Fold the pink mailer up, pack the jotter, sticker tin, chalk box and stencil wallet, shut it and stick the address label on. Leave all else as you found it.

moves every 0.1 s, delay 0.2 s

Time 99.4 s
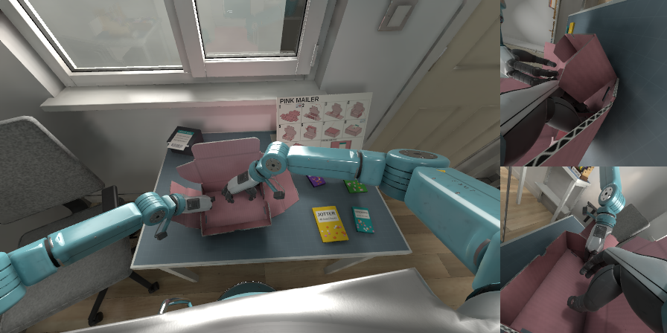C553 R494637319501600502400502497043t515518624i521575625m504579625e585574301 L460656327494586551401501486000t514460624i521448626m504448625e395584254

R489504450501508506500t500502500i500497500m500495500
R491510455501507506500t500499500i501500500m500499500
R492516463501506505500t500508498i500495499m500496499
R495522480t500501500i500499500m500498500
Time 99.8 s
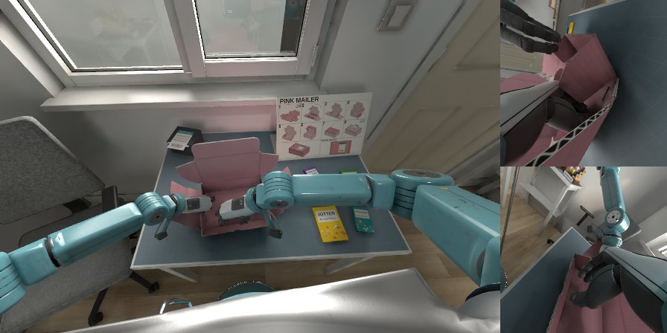C553 R489638297494600505401493508031t515523624i521569625m504570625e588586291 L460656327494586551401501486000t514460624i521448626m504448625e394584254

R497523497t500505499i500497499m500498499
R498514513500500500500t501513497i500491498m500495499
R497503522t500501500i500500501m500499500 L498510500499500501500
R496496527t500507499i500496500m500497500 L498511499505500502500
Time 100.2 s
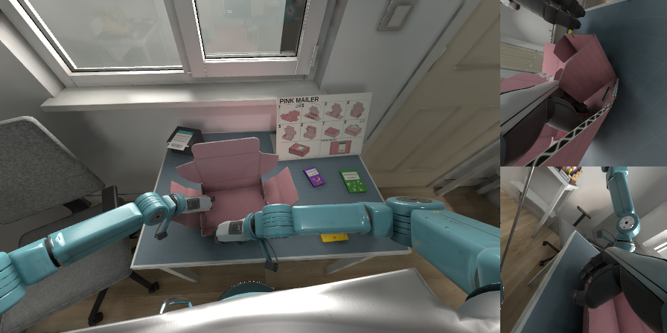C553 R487646290491599506401490512025t515527624i521566625m504567625e587591286 L460656327494586551401501486000t514460624i521448626m504448625e395584254

R497498527t499492502i500506501m500503501 L498511498511499503500
R499501519m500504502 L497511497514499503500
Ri500504501m500504502 L497511498514499503500
Rm499503502 L497511498515499503500
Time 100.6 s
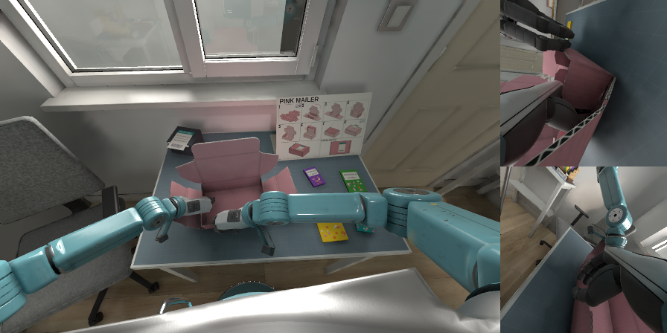C553 R486645300490599506401489512019t515531623i521564625m504565624e585587290 L460656327492579560401501486000t514460624i521448626m504448625e396589246

L496511498514499503500
Rm499502500 L495510499509499503500
L495511499
Rm500501499
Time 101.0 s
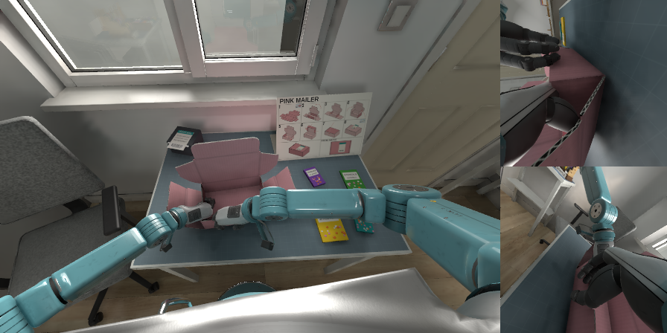C553 R486645301490599506401490512026t515526624i521567626m504568626e585587291 L460656326490566574401502484000t515460624i522449626m504448625e400595237

hold
hold
R514500496
R528499491
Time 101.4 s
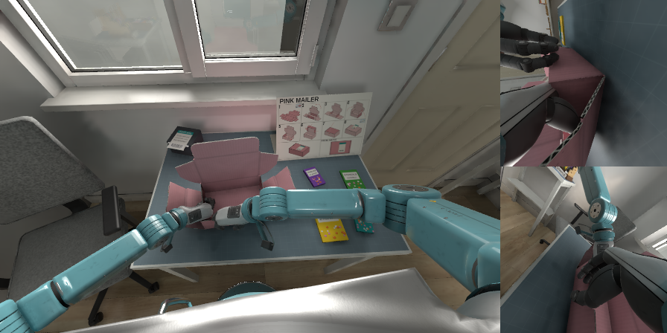C553 R486645300490599506401490512026t515526624i521567626m504568625e585587290 L460656326489567573401501484000t515460624i522449626m504448625e399595237

R537499488499501501500m500499500
R539498491499502503500
R545498497498503507500
R552498504498504512500
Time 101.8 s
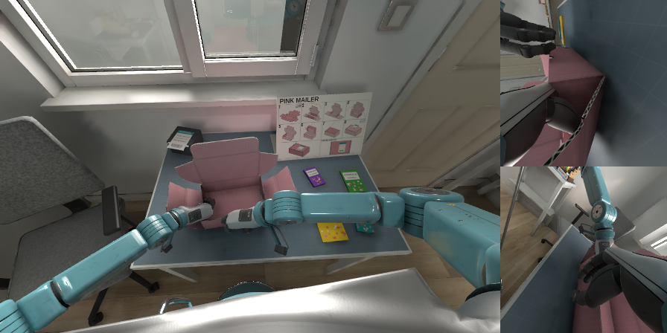C553 R498644297489599505402489513027t515526624i521567626m504568625e599584285 L460656326489567573401501484000t515460624i522449626m504448625e399595237

R555498507497506514500
R554498506497506514500
R549498507497506513500
R545498509498506512500e515456510
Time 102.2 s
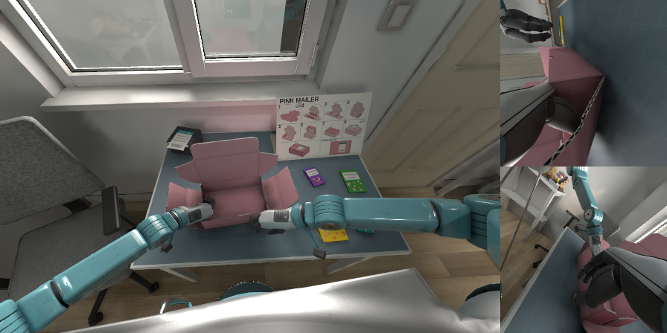C553 R519643297473596504406473520026t515526624i521567626m504568625e619569277 L460656326489567573401501484000t515460624i522449626m504448625e399595237

R545498509498506512500e511468503
R549498505496505513500e512479492
R550498510496505513500e511490487
R543498520497504512500e506498491
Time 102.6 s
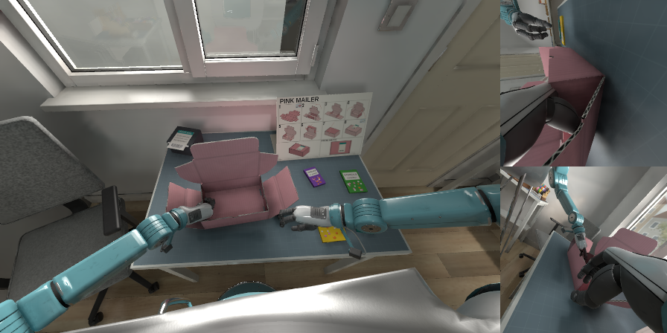C553 R539641301456590504415457529026t515526624i521567626m504568625e625554278 L460656326489567573401501484000t515460624i522449626m504448625e400595237

R531498533498503509500e498503503
R514498545
R501498551
R492497550
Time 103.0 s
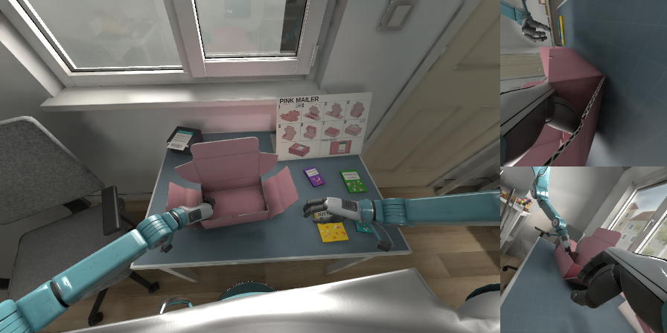C553 R555640311443582504424445536026t515526624i521567626m504568625e625554278 L460656326489567573401501484000t515460624i522449626m504448625e399595237

R487497547
R484498543
R485498534501500500500
R491499518
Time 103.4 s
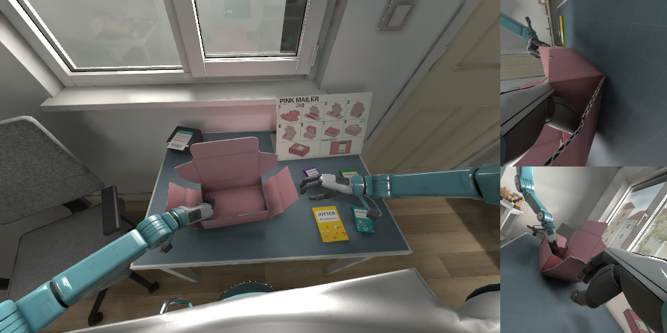C553 R551638331443582504424445536026t515526624i521567626m504568625e616557289 L460656326489567573401501484000t515460624i522449626m504448625e399595237

hold
R500500500
hold
R496504501501499500500
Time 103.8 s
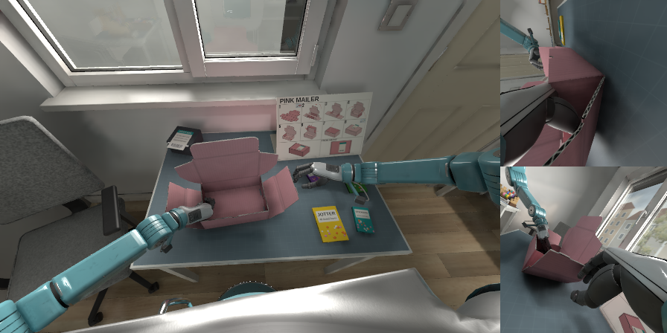C553 R548638338442582504424445535026t515526624i521567626m504568625e613558291 L460656326489567573401501484000t515460624i522449626m504448625e399595237

R487510502502497500500
R480510501504495500500t500498500i500502500m500502500
R476501501507493501500
R474493501510492502500t500496500i500504500m500504500e490500508
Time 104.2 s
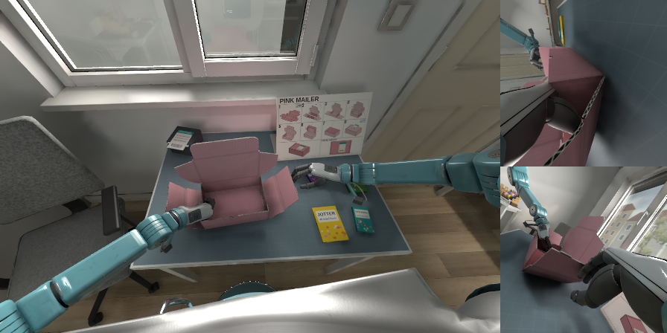C553 R545640338442582504423444532026t515526624i521567626m504568625e610561293 L460656326489567573401501484000t515460624i522449626m504448625e399595237

R473490500512492503500
R473492499512493504500t500496500i500504500m500503500
R473495498513493505500
R472498497513494506500m500502500
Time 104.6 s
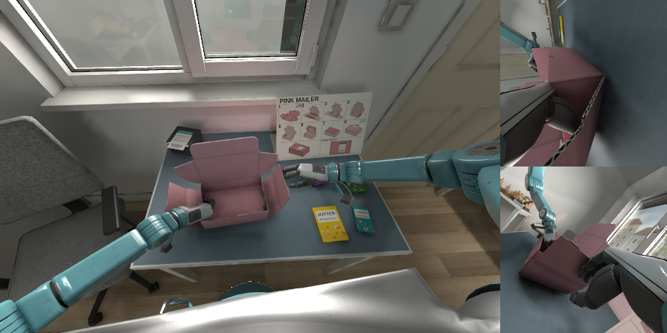C553 R534638338439578510423438514033t515523624i521571626m504571625e606562296 L460656326489567573401501484000t515460624i522449626m504448625e399595237

R472501497513496507500
R472503496513499506500
R472506496513502503500i500502500
R475507496512503497500
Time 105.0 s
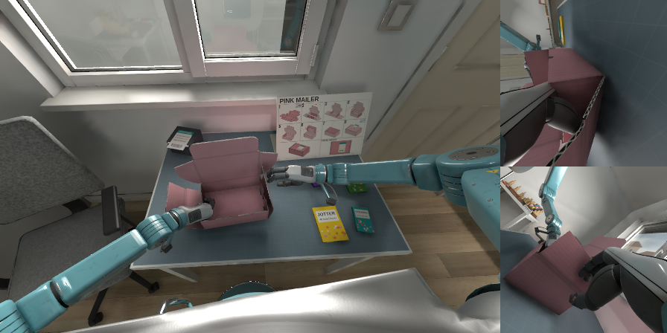C553 R522636337431570519428430496037t515520624i521572625m504573625e602568296 L460656326489567573401501484000t515460624i522449626m504448625e399595237

R481507497509502490500
R488506498506502484500i501504500 L495511499504501502500
R491507499505502482500
R494510499505501481500
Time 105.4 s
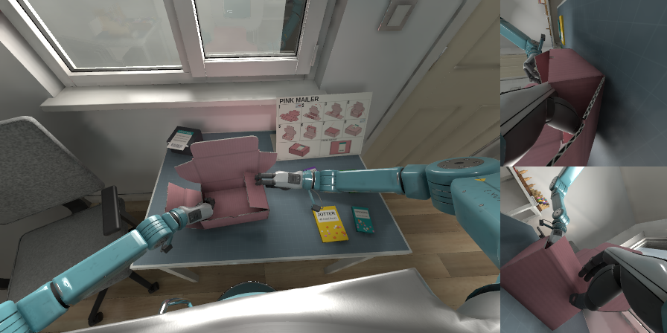C553 R514639336437571532423437487037t515520624i521572625m504573625e602570295 L460656326488567574401501484000t515461624i522449626m504448625e400596237

R496515500504500480500
R498516501503500480500
R500514501503500481500i500499501
R500510500503500481500i500498501
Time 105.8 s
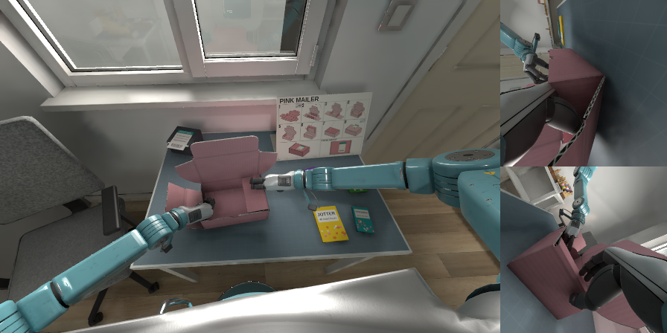C553 R512644336459583538409462485039t515520624i521576625m504573625e601566298 L460656326488567574401501484000t515461624i522449626m504448625e400596237

R499508501503501480500
R499505501502501484500i500497500
R500503501501500491500i500497500
Ri500497499
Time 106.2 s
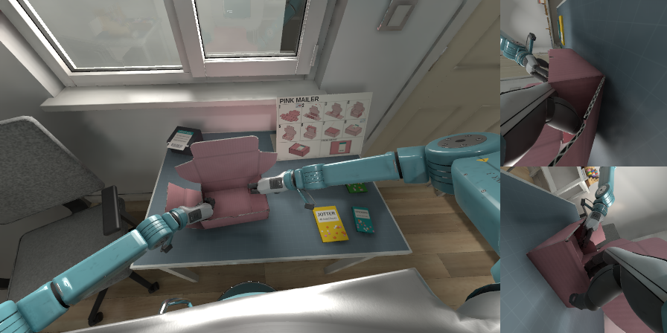C553 R513647336483589542402488484039t515520624i521575626m504573625e596561303 L460656326488567574401501484000t515461624i522449626m504448625e400596237

Ri500497499
Ri500497499
hold
hold
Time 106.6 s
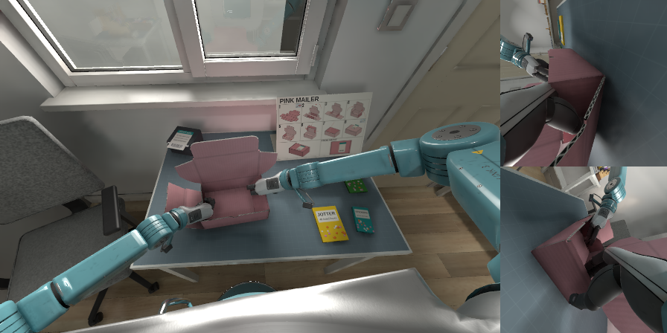C553 R513648336487589543402493484038t515520624i521573625m504573625e595560304 L460656326488567574401501484000t515461624i522449626m504448625e400596237

R496510500500500496500t500503500i500500501m500497500 L495508499t504470486i497520490m501510495
R493519500501499493500t501507499i500496499m500498499 L495505499t505467483i497523488m501511494
R494521499 L495502499t505466482
R498518500t501506499i500494499m500498500 L496500499m500511493
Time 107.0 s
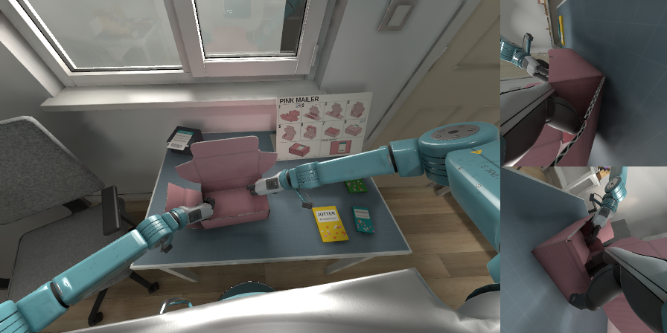C553 R512650336490590543401496484037t515521624i521574626m504572625e591561305 L460656326488567573401500484000t515460624i522449626m504448625e399596237

R500510500500500499500 Li497524487
R501504500t500504500i500496500m500498500
Rt500505499i500495499m500497499 L498501501
R502502501t500507499i500494499m500496499
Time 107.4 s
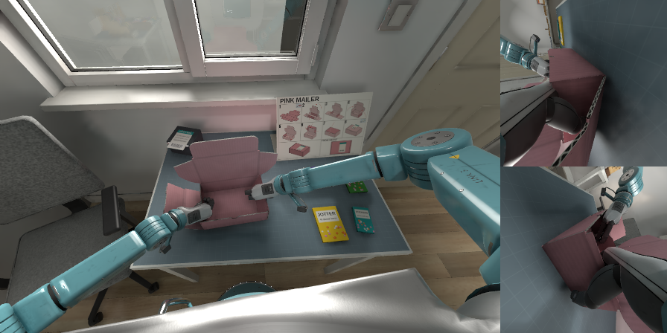C553 R512656336492590543401500483029t516526623i521570625m504571625e589564305 L459655325488566574401500484000t514460624i521449626m502449625e399595236

R503502501t500508498i500493498 L498501501
Rt501508498i500492498m500496499
R503501501t501509498i500491498m500495499
R503501501t501509498
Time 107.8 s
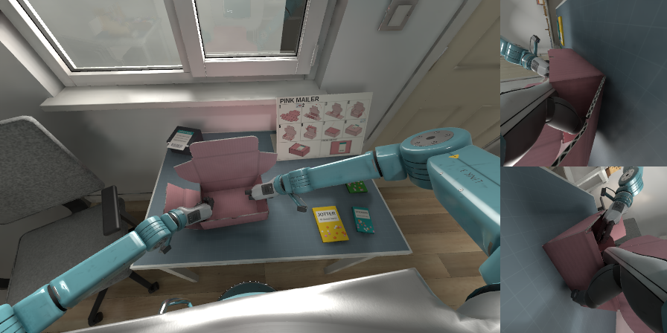C553 R512656336492590543401500483026t515529623i521570625m504570625e590564305 L459655326488566575401500484000t514461624i521449625m502449625e399595236

R504502501t501510498i500490498m501494499
R504502501t501511497i499488498
R504502501t501511497i499487497m500493498
R504502501t501512497i499486497m500492498
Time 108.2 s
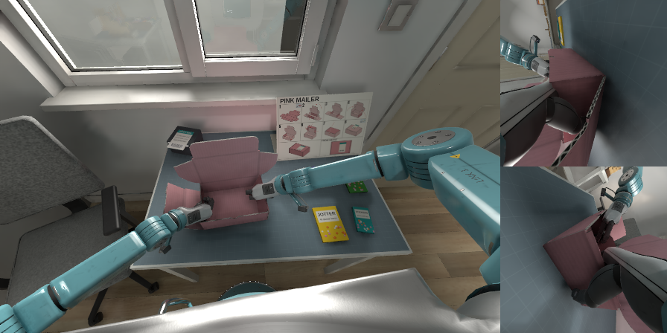C553 R513656336492590543401499483024t516530623i521570625m504569625e590564305 L459655326488565575401500484000t514461624i521449625m502449625e400596236

Rt501513496i500485496m500492497
Rt501514496i500484496m500492497
Rt501516495i500484496m500491497
Ri500483495
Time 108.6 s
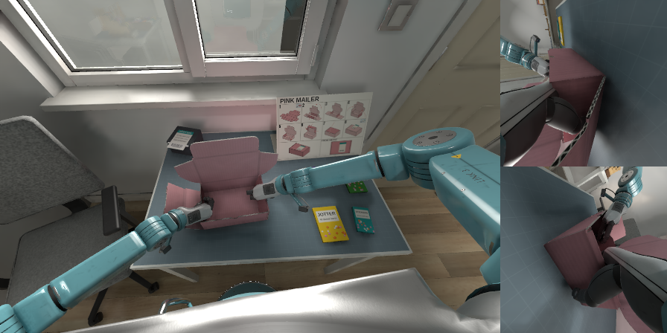C553 R513656336492590543402499483022t515531623i521568625m504567625e590564305 L459655326488565575401500484000t514461624i521449625m502449625e400596236

Rt502518494i500483495
Rt502519493i500482494m501491497 Lt504465482m503511494
hold
Rt502521493i499481494
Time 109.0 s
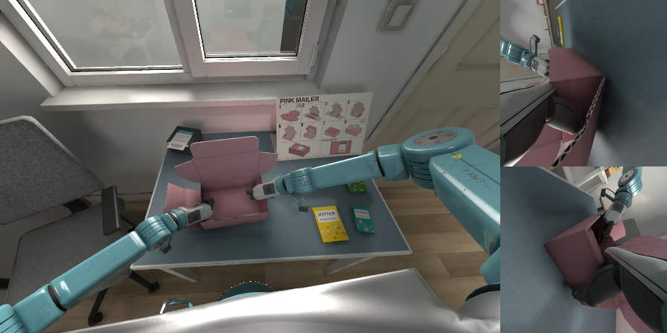C553 R513656336492590543401499483020t516532623i521568625m504566625e590564304 L459655326488565575401500484000t514461624i521449625m502449625e400596236

hold
Rt502522492i499482494m500492497
Rt502522491i499482494m500491497
Rt502523491i499481494
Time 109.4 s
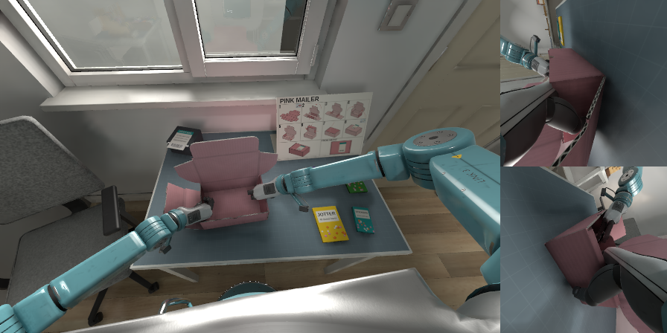C553 R513656336492590543401500483014t516535623i521564624m505563624e591564304 L459655326488565575401500484000t514460624i521449625m502449625e399596236

Rt502524490m500491497
Rt503525489i500481493m500491496
Rt503527488i500480492m500490496 Lm503512493
R501501501500500503500t504528488i500479492m500489496
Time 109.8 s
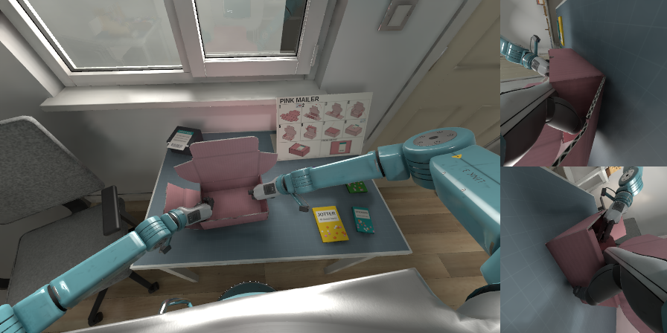C553 R513656336492590543401500483011t515536623i520562624m505561624e591564305 L459655326488565575401500484000t514460624i521449625m502449625e399596236

R502501500499500507500t503529487i499478491
R502501500498500509500t504530486i499478491m500489495
R502501500498500511500
R501499501498500511500
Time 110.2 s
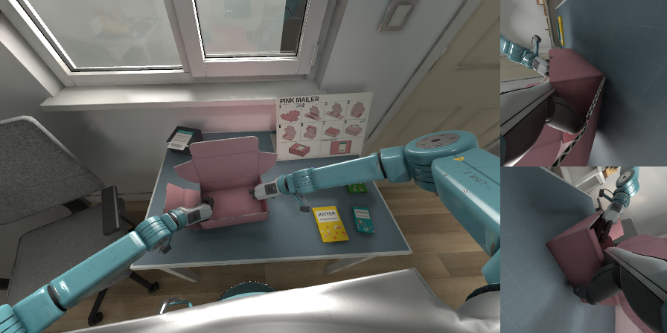C553 R514656336487590542402493483007t514538622i520560624m504560625e593566302 L459655325488565575401500484000t514461624i521449625m501449625e399595236

R501499500498500511500t506522490i501482492
R500499500499500509500t505518492i501485493m501491495
R500500500t506516493i502486494m501491496
R499499500501500499500t506515494i502487494m501492496
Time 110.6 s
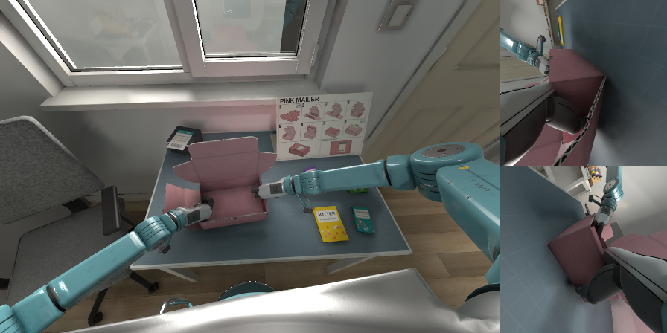C553 R514656336474588540404478484003t513541622i519558624m504560625e596569299 L459655326488565575401500485000t514461624i521449625m501449625e399595235

R498500500502500494500
R498500500502499491500t505517493i499486494m500491495 Lt503465482
R497500499502499489500t504520491i498484493m500490495
R497500499502500489500t504523489i498482492m500489495
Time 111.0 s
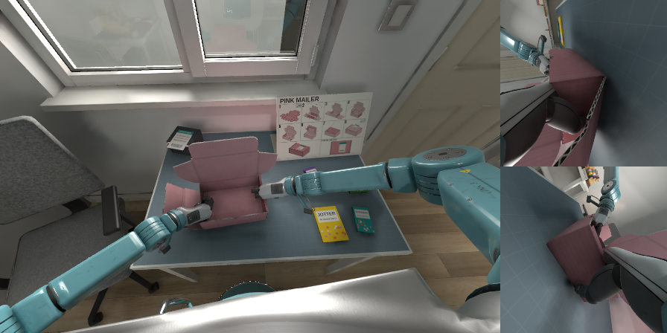C553 R514656336477588541403482484004t515540622i522558624m505560625e595568300 L459655326488565575401500485000t514461624i521449625m501449625e399595235

R497501499501500489500t505525488i498481491m500489495
R498501500501500492500t505527487i499479491m500488495
hold
hold
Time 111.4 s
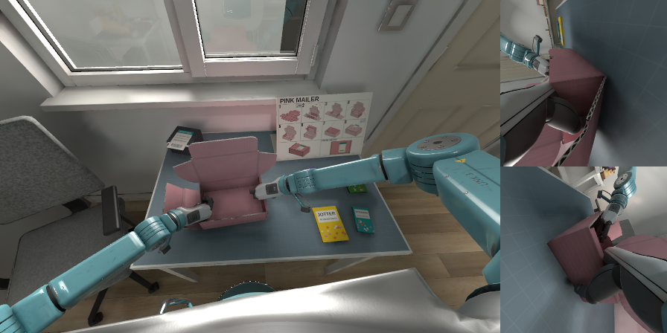C553 R514656336491590543402498483003t515539622i518557624m504558624e591564304 L459655326488565575401500485000t514461624i521449625m501449625e399595235

hold
Rt504522491i502484493m501492496
R500501499505500500500t503515494i502489495m501495497
R500501498510501501500t503515495i501490496 Lt503465481m504513492
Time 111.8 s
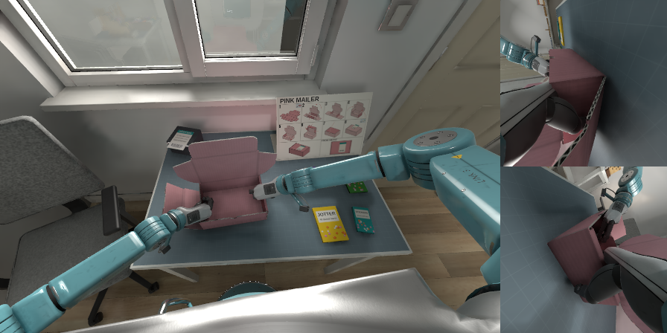C553 R513656336492590544401499483003t515539623i519557624m503557624e591564304 L459655326488565575401500484000t514461624i521449625m501449625e399595236

R501502497512501502500
R501502497512500502500t502518493i499490496
R500502498512500502500t502519493i499489496m500494498
R500502498513500502500
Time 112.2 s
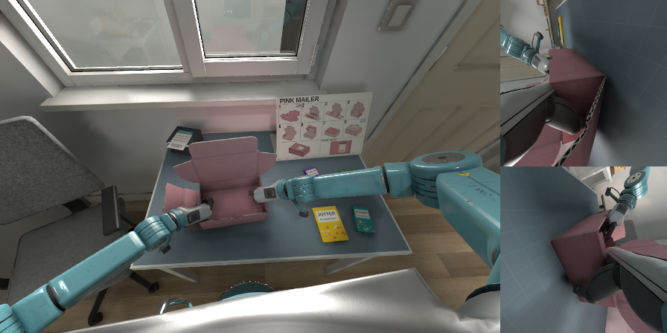C553 R513656336490582557401500483004t516538623i521556624m504557624e597574295 L459655326488565575401500485000t514461624i521449625m501449625e399595236

R501502498514500502500t501517494i499490496
R501504498514500502500
R502505498515499502500t500519493i500492497m501497498
R503507498516499503500i500492497
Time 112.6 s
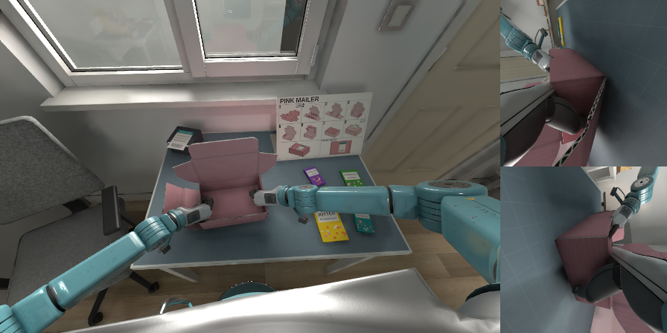C553 R513655336489572568401500485004t518535624i521555624m504555624e600582287 L459655326489564576401500485000t513461624i521449625m501449625e399595236

R503508498513499502500
Rt499515495i499494498m500498499
R502511499t499505499i500498499m500499500
Rt500499500i500500499m499500500
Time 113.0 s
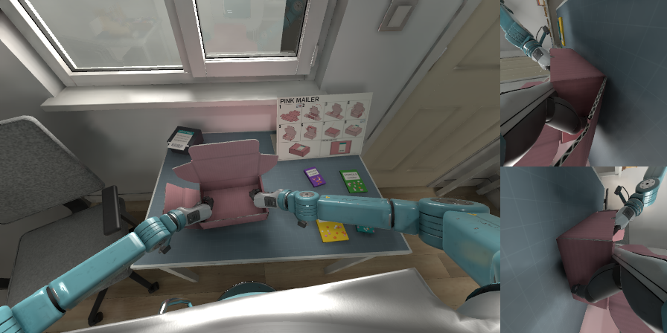C553 R514654336491567574401502486005t519536624i521555624m504556624e601586282 L459655326489564576401501485000t513461624i521449625m501449625e400596235

R501512498t499498500i500501500m500501500
R501513498t499498500i500501500m500502500
Rt499498500i500502500m500503500
R502511499t499495499i500506500m500506500
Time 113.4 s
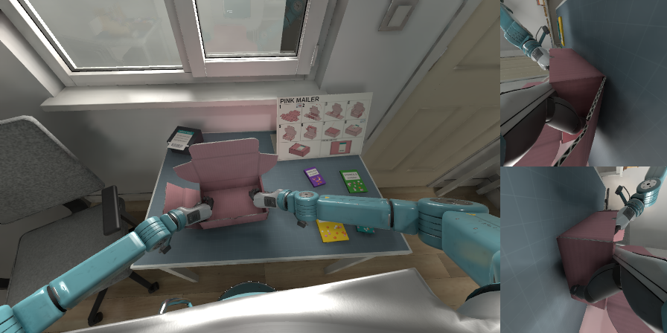C553 R513654336491567574401502486010t519532625i521556624m504557624e600586282 L459655326488565575401500485000t513461624i521449625m501449625e400596236

R502512500t498494499i500508501m500508501
R502514501t497494499i500508501m500507501
Rt497497500m500505501
R503513501t498500500i500503500
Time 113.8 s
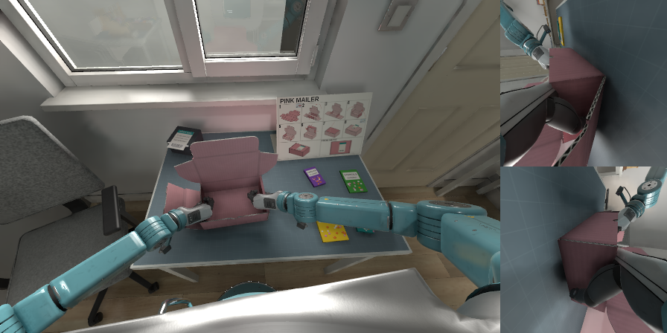C553 R513655336490567574401501486023t517526624i521564625m504564625e600587281 L459655326488566575401500484000t513461624i521449625m501449625e400596236

Ri500502500
hold
hold
R503503498m500501500
R503493496507498502500
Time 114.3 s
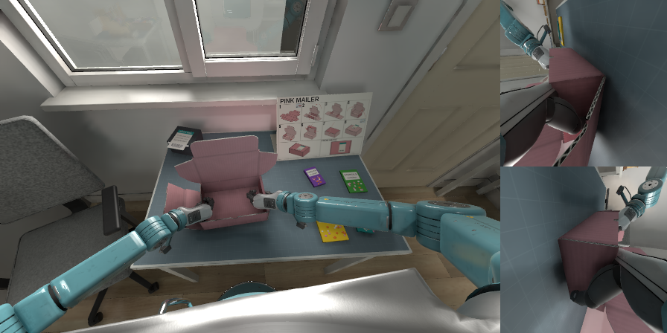C553 R513655336490567574401501486026t515526624i521567625m504567625e600587281 L459655326488566574401500484000t513461624i521449625m501449625e400596236

R502480496506498501500
R500469495502499498500e511485505
R499461491498500492500e509473519
R499459488495500488500t500496500i500504500m500504500e505469526
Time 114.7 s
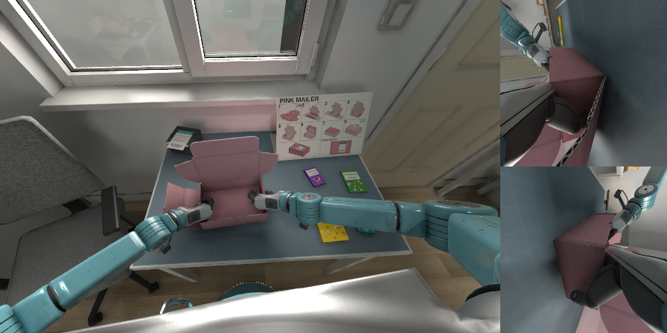C553 R514648333491566575401504485026t515526624i521567625m504568625e603583282 L459655326488565575401500484000t513461624i521449625m501449625e399595235

R497467489491501489500t500491500i500510500m500509500
R492477492487502491500t500486500i500515500m500514500
R489486496484503494500t500488500m500512500
R487491499483504496500
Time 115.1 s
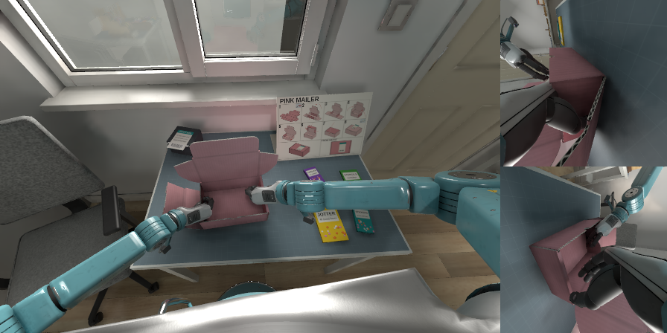C553 R512634329503575566402517485042t515519624i521576625m504575625e602572293 L459655326488565575401500484000t513461624i521449625m501449625e399596235

R486494500482504497500
R485496501482504497500
R485497502482505497500 Lt503465481m504514491
R485498501482505498500
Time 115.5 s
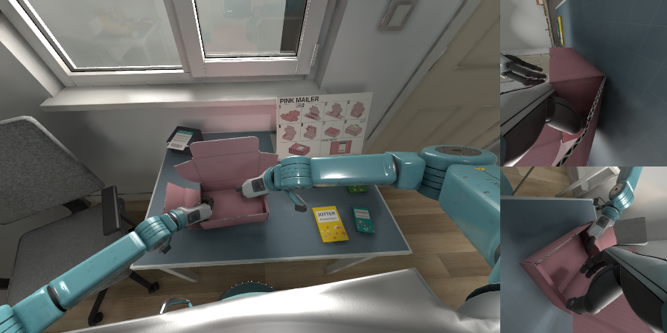C553 R507631328510589545403518486057t515511624i521583625m504583625e594567301 L459655326488565575401500484000t513461624i521449625m501449625e399596235

R484501501482505500500
R483505501483505503500 Lm503513492
R483510501484505506500
R483516501485505507500
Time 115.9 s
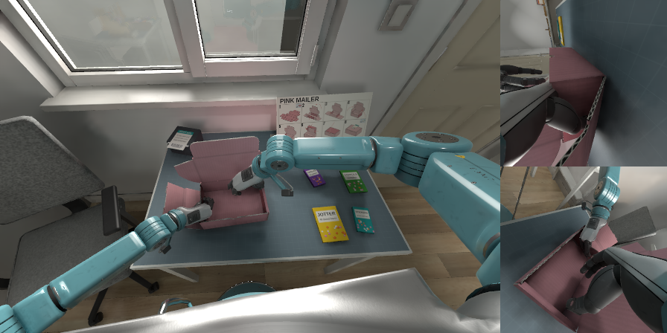C553 R500632327513597520402515489057t515511624i521583625m504583625e585566306 L459655326488565575401500484000t513461624i521449625m502449625e399596235

R486524501488504506500 Lm504514491
R490530501492502505500
R495536500e487516494
R498539500499501501500 Lm502512493
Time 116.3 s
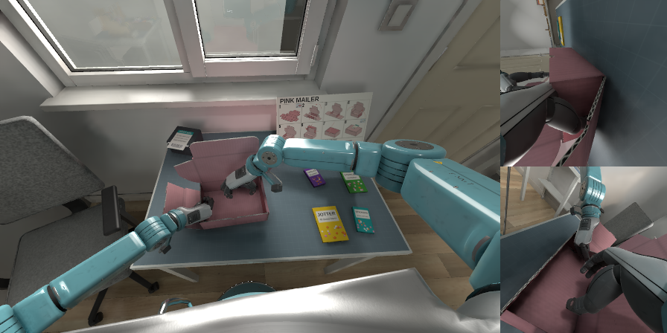C553 R494641327505600501400505493057t515511624i521583625m504583625e579572304 L459655326488565575401500484000t513461624i521449625m503449625e399596235

R500536500
R501530499 Lm501511494
R504522498 Lm499509496
R505515496
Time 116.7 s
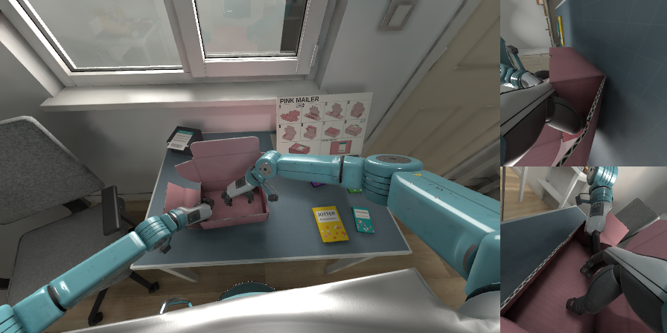C553 R494656327504600500400504493057t515511624i521583625m504583625e574579301 L459655326488565575401500484000t513461624i521449625m506449625e399596235

R507513496i500501501m500501501 Lm501511494
Lm502512493
hold
Ri500500501 Lt503465481m498507497
